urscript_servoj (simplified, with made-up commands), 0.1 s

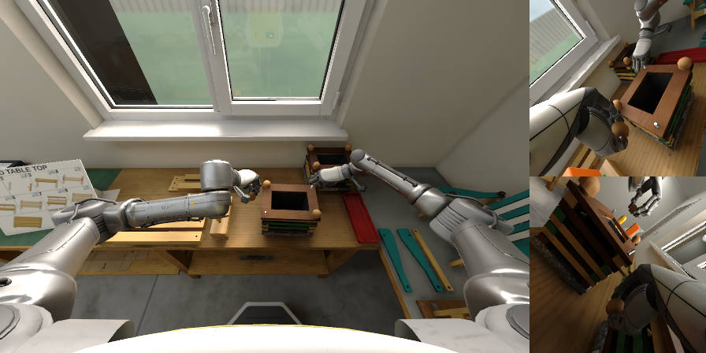R joints 39 48 -46 74 110 -54 -91, 669 -262 100, 26 20 -94, -5 98 19, 23, tips 15 31 133, 25 70 135, 7 70 135, -11 66 132. L joints 42 42 -64 131 26 -79 56, 514 51 242, -1 0 -100, -85 53 0, 22, tips 16 -32 134, 25 -71 135, 6 -70 135, -12 -66 131. Torso joints 851. Base. Head 0 49. Camera 134 -1 786, 66 0 -75, 0 -100 0
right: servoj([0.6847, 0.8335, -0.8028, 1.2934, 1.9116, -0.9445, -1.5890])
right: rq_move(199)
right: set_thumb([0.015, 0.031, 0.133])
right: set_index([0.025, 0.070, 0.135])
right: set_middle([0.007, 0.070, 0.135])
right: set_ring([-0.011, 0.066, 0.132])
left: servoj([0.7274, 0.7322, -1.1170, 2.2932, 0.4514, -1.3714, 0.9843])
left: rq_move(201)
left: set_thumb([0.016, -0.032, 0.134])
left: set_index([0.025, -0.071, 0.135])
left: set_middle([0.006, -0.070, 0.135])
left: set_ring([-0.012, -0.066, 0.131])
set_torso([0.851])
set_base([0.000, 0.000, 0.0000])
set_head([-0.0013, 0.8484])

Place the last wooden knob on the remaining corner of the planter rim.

right: servoj([0.6766, 0.9256, -0.7811, 1.4097, 1.9351, -0.9588, -1.5258])
right: rq_move(236)
right: set_thumb([0.017, 0.059, 0.123])
right: set_index([0.023, 0.053, 0.130])
right: set_middle([0.006, 0.061, 0.132])
left: servoj([0.7045, 0.5660, -1.1895, 2.2903, 0.2658, -1.6156, 1.1948])
left: rq_move(237)
left: set_thumb([0.015, -0.057, 0.125])
left: set_index([0.023, -0.055, 0.130])
left: set_middle([0.007, -0.063, 0.133])
left: set_ring([-0.012, -0.067, 0.131])
set_base([0.000, 0.000, 0.0002])
set_head([-0.0040, 0.8484])
